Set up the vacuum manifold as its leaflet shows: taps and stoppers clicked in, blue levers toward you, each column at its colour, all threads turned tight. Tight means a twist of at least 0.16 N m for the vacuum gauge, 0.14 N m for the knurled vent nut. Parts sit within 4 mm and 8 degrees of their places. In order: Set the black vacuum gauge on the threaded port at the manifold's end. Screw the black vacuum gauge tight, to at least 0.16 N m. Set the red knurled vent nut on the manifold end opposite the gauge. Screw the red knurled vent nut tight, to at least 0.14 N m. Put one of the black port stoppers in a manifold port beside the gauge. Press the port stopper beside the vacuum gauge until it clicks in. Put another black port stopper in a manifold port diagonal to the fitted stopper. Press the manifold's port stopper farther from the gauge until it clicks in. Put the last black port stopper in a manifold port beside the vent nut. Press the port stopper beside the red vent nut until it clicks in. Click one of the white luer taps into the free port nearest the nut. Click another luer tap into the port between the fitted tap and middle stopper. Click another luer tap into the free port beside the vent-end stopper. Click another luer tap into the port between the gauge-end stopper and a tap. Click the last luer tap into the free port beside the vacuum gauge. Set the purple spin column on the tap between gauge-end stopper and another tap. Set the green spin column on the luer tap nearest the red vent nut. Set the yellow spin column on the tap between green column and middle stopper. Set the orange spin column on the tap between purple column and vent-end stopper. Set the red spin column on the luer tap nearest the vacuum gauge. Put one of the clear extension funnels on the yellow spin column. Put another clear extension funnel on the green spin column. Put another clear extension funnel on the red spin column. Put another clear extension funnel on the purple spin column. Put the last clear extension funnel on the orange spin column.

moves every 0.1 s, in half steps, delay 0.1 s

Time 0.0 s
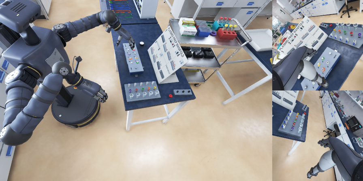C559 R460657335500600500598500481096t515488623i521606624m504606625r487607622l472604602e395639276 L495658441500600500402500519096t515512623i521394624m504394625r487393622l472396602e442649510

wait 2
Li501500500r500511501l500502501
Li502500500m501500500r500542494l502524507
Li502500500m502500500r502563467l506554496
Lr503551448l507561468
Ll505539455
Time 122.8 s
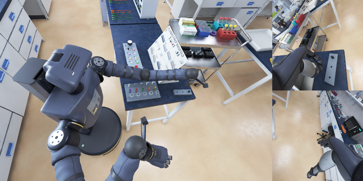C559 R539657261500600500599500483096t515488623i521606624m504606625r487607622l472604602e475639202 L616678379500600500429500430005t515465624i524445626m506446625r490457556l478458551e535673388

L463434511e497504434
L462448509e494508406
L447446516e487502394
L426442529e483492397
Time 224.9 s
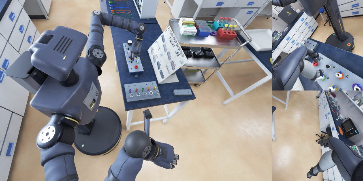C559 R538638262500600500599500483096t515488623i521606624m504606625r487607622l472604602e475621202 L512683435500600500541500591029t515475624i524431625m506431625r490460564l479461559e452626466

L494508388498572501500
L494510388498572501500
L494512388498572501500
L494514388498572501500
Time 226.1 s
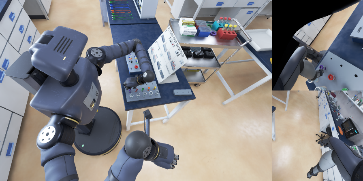C559 R539638261500600500599500483096t515488623i521606624m504606625r487607622l472604602e475621202 L510695373500600501597500475029t515475624i524431625m506431625r490460566l479461560e515652438

L499504498498502501500
hold
hold
L500516500t500497501i500503501m500504500e500496500
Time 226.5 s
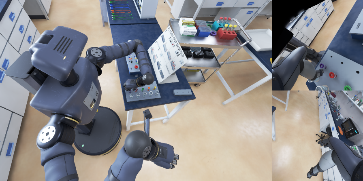C559 R539638262500600500599500483096t515488623i521606624m504606625r487607622l472604602e475621202 L510696372500600500596500472029t515475624i524431625m506431625r490460566l479461560e517651436

L498530501t500496501m500505500e500492503
L500530500t500496500i500505500m500505500e500498500
L500524500t500494500i500507500m500505500e498506501
L500516500t500495500i500507500m500505500
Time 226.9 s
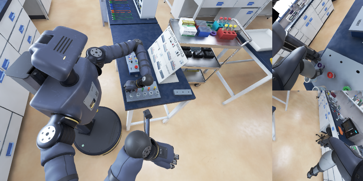C559 R539638262500600500599500483096t515488623i521606624m504606625r487607622l472604602e475621202 L510701372500600500596500473022t515472625i524434626m506436625r490460566l479461560e517651436

L500508500t500496500i500506500m500505500
Lt500495500i500507500m500506500
Lt500495500i500507500m500506500
L498500501t500495500i500507500m500506500
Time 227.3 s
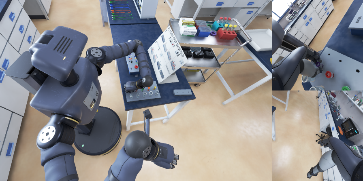C559 R539638261500600500599500483096t515488623i521606624m504606625r487607622l472604602e475621202 L510703371500600500596500473010t515467625i524442626m506442626r490460566l479461560e517652436

Lt500497499i499503499m500502499
L500502500t501492497i499504498m499503498r500500499l500500499
Lt501487495i498505497m499504497r500500497l501500497
Lt502487496i499502498m500503498
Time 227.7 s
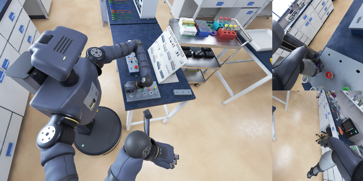C559 R538638262500600500599500483096t515488623i521606624m504606625r487607622l472604602e475621202 L510703372500600500596500473005t514467625i524447626m506445625r490460565l479461559e516652436

Lt502489497i500501498m500502499r500500497l501499497
Lt503491497i500501498r500500497l501500497
Lt502491497i499503497l500500498
Lm500504498r500500497l500500498
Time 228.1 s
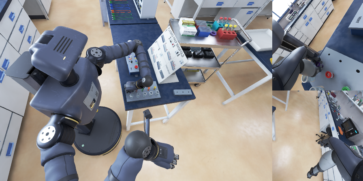C559 R539638261500600500599500483096t515488623i521606624m504606625r487607622l472604602e475621202 L510703372500600500596500473005t515464624i524445626m506444625r490460561l479461555e516652436

hold
Li499506498r500499497l500499498
Ll500499498
L500494500
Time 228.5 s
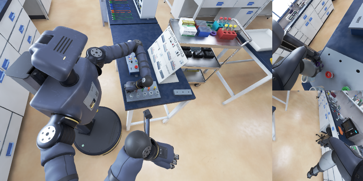C559 R539638262500600500599500483096t515488623i521606624m504606625r487607622l472604602e475621202 L510703372500600500596500473005t515464624i524445625m506444625r490460559l479460553e516652436

L500484500t501491498r499499499l500499499
L499468511500492500500l500499499
L497454532500478500500r500499499
L498450560500460500500m500505498r500499499l500499499
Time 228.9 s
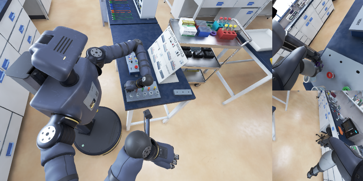C559 R539638261500600500599500483096t515488623i521606624m504606625r487607622l472604602e475621202 L510700372500600500597500475005t515464624i524445625m506444625r490458557l478459552e516650438

L495452585500444500500t501490497
L494458600500434500500r500499499
L493464606500430500500i498506498
L493468606500428500500t502489496
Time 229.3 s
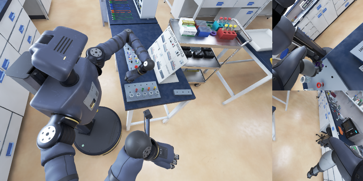C559 R539638262500600500599500483096t515488623i521606624m504606625r487607622l472604602e475621202 L509690389500600500599500513005t515464624i524445625m507444625r490458556l478458551e496642455

L493472606501428502500
L495474608501428502500m499506497
L496476609501428502500e375474515
L496478609502428499500e384480504
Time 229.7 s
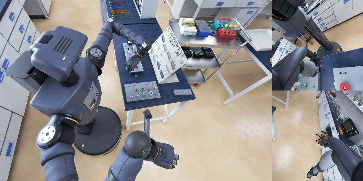C559 R538638261500600500599500483096t515488623i521606624m504606625r487607622l472604602e475621202 L507683412500600499579501562004t515464624i524445626m506444625r490457556l478458551e464634466

L495480608502428499500e394484496
L493482609501428502500e410488491
L496484609501426502500
L496488609502426499500
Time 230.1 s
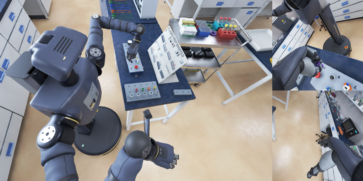C559 R538638262500600500599500483096t515488623i521606624m504606625r487607622l472604602e475621202 L506679435500600499535501594004t515464624i524445626m506444625r490457556l478458551e442631465

L494492610502426499500
L494496603502432499500
L497504591501440502500
L498512567501454502500
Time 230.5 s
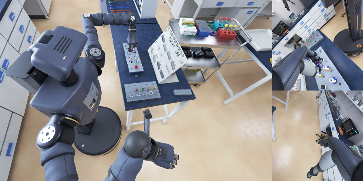C559 R538638262500600500599500483096t515488623i521606624m504606625r487607622l472604602e475621202 L505677459500600499482501598004t515464624i524445626m506444625r490457556l478458551e429628462

L499518538502474499500
L501514517502488499500
hold
L500502500t501490497i498507497
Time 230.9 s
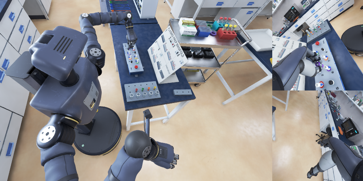C559 R539638262500600500599500483096t515488623i521606624m504606625r487607622l472604602e475621202 L504680469500600499459500591004t515464624i524445626m506444625r490457556l478458551e427628461

hold
hold
L499508498
L499516498
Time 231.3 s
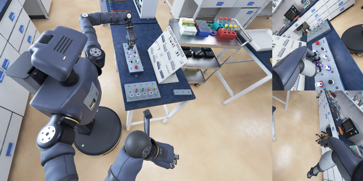C559 R539638262500600500599500483096t515488623i521606624m504606625r487607622l472604602e475621202 L504680469500600500459500591004t515464624i524445625m506444625r490457556l478458551e427628461

L499518498
L499518498
L499520498
L498520501
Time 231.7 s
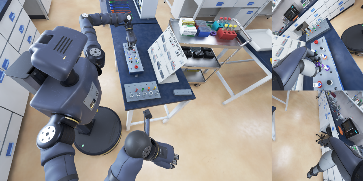C559 R539638262500600500599500483096t515488623i521606624m504606625r487607622l472604602e475621202 L504684469500600500459500591004t515464624i524445625m506444625r490457556l478458551e427629461

L498514501
hold
hold
Lt501492498i499505499m500503499
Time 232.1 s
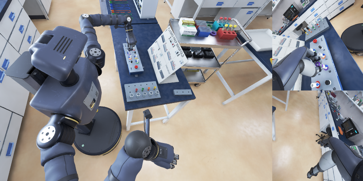C559 R538638262500600500599500483096t515488623i521606624m504606625r487607622l472604602e475621202 L504687469500600500459500591004t515464624i524445625m506444625r490457556l478458551e427629461

L500500500t500497499i500502499m500501499
Lt500501500i500499500m500499500
L500498500t500502500i500498500m500498500
L500488500t500503500i500497500m500497500
L500474497500502500500t500504500i500496500m500496500
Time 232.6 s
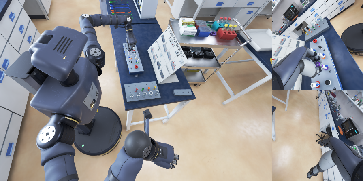C559 R539638262500600500599500483096t515488623i521606624m504606625r487607622l472604602e475621202 L504686469500600500459500591008t515466624i524444626m506443625r490457556l478458551e427629461

L504456479500506500500t500509500i500488500m500489500r500502504l501502504
L513446457500512500500t500507500r500501503l500501503
L523454429500520500500r500502507l501502506
L531470406500528500500r500501504l500501503
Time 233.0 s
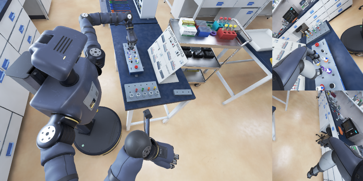C559 R538638262500600500599500483096t515488623i521606624m504606625r487607622l472604602e475621202 L506677463500600500465500594027t515474624i524432626m506432625r490459559l478459554e428628462

L535486395500532500500l500500503
L535498392500532500500r500500502l500500502
L535506392498532501500
L534510393497532500500r500500502
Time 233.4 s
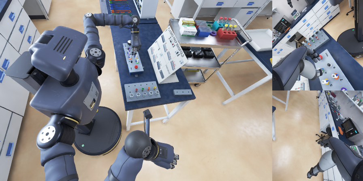C559 R539638262500600500599500483096t515488623i521606624m504606625r487607622l472604602e475621202 L512674443500600501485499599029t515475624i524431626m506431625r490460563l478460557e435628464

L534516393499532498500r500500502l500500501
L534520393499530498500
L532524394500530500500l501500501
L533526396500530500500
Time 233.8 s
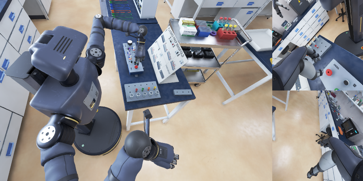C559 R538638262500600500599500483096t515488623i521606624m504606625r487607622l472604602e475621202 L520677420500600500508500600029t515475624i524431626m506431625r490460565l478460559e451631466

L533528396498532501500
L533532399497530500500
L531538400499530498500
L531540403499528498500
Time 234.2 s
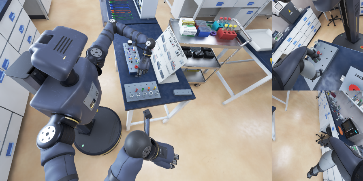C559 R539638262500600500599500483096t515488623i521606624m504606625r487607622l472604602e475621202 L527684398499600500531500595029t515475624i524431626m506431625r490460566l479460559e475637464

L528542412499526498500e597530455
L521542429500520500500e577522459
L513536455500514500500
L507526480
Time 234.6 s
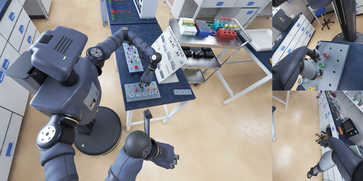C559 R539638261500600500599500483096t515488623i521606624m504606625r487607622l472604602e475621202 L534694378499600500550500587029t515475624i524431626m506431625r490460566l479460559e498644454

L501514494499502498500
hold
hold
hold
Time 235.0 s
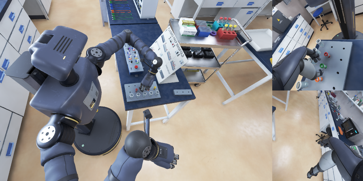C559 R538638262500600500599500483096t515488623i521606624m504606625r487607622l472604602e475621202 L534697376500600500551500586029t515475624i524431626m506431625r490460566l479460559e498645453

L501514502t500496500i500505500m500503500
L500528503t500495500i500506500m500504500
L498530501i500506499m500504500
L500522500t500496500i500506499m500504500
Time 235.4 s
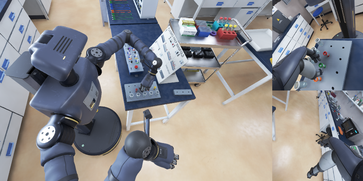C559 R538638261500600500599500483096t515488623i521606624m504606625r487607622l472604602e475621202 L534700376500600500551500586023t515472624i524435626m506433625r490460566l479460559e498646453

L500514500t500496500i500505500m500504500
L500508500m500504500
Lt500496500i500504500m501504500
Lt500496500i500505500m501504500
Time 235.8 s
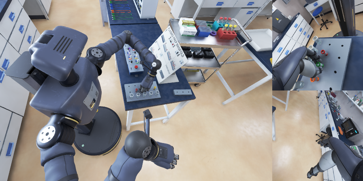C559 R539638261500600500599500483096t515488623i521606624m504606625r487607622l472604602e475621202 L534703376500600500551500586013t515467624i524441625m506438625r490460566l479460559e498647453

Lt500496500i500505500m500504500
Lt500501500i500505500m500505500
Lt500496499i499501499m500501499
Lt501491497i499502498m500502498r500500498l500500499
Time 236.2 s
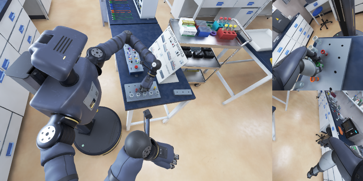C559 R539638261500600500599500483096t515488623i521606624m504606625r487607622l472604602e475621202 L534703376500600500551500586007t515466625i524445626m506442626r490460566l479460559e498647453

L500498500t502486496i498503498m499502498r500500497l500500497
L500490500t502488496i499505498m499504498
L500476503500498500500t501490497r500500497l501500498
L498460517500492500500t501491497i499507498m500505498r500500497l501500498
